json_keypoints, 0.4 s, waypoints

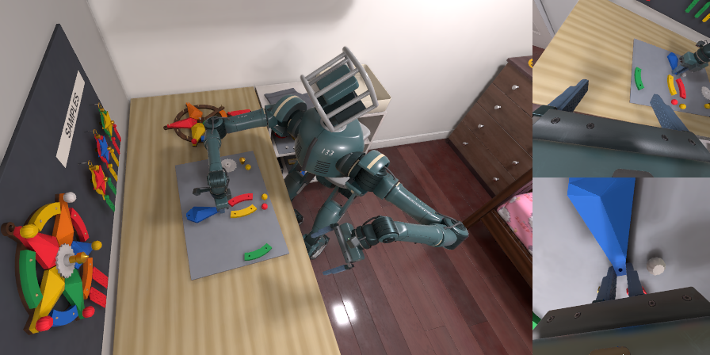R 488 -142 20, -1 0 -100, -43 -90 1, 18. L 413 294 213, 63 -45 -64, -49 -86 13, 110. Base. Camera 807 395 1077, -43 -40 -81, -73 68 5
{"right": {"points": [488.7, -142.1, 140.1, 496.2, -125.3, 20.0, 479.8, -159.6, 20.2]}, "left": {"points": [338.1, 347.5, 290.0, 381.4, 237.8, 221.3, 444.9, 350.1, 205.0]}, "base": [0.0, 0.0, 0.000]}

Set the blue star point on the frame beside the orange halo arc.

{"right": {"points": [479.9, -154.3, 187.8, 485.7, -139.9, 67.7, 471.6, -169.8, 68.0]}, "left": {"points": [338.2, 347.3, 290.1, 381.4, 237.6, 221.4, 444.9, 349.9, 205.1]}, "base": [0.0, -0.1, 0.000]}
